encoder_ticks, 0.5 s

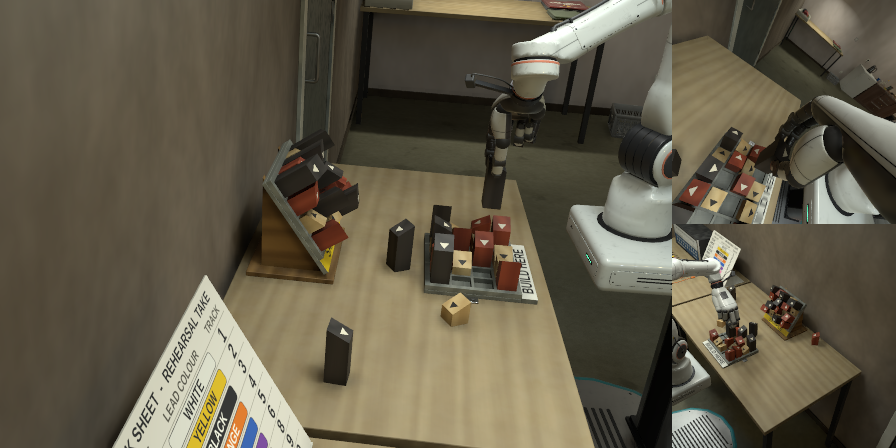R joints -28 -8 123 -64 106 98, 408 42 240, 3 1 -100, -11 -99 -1, 33, tips 21 38 176, 34 92 178, 9 93 178, -14 61 79, -31 59 72. Torso joints 508. Base. Camera 724 1580 814, 1 -90 -44, -100 -4 6
1735,1952,3443,1321,3253,3162,33,21,38,176,34,92,178,9,93,178,-14,61,79,-31,59,72,508,0,0,2048

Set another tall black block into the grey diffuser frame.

1693,1922,3538,1356,3198,3226,19,25,75,164,31,72,172,8,76,171,-14,61,79,-30,59,73,508,0,0,2048
